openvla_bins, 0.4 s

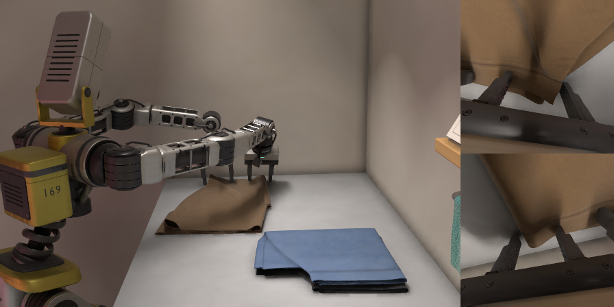R 101 80 1923, -1 77 63, -100 -1 -1, 58. L -40 90 1914, 10 92 38, -100 9 5, 80. Base. Camera 1350, -4 -97 -24

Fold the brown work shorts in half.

127 128 128 129 128 129 54 130 128 128 128 127 128 92 128 128 128
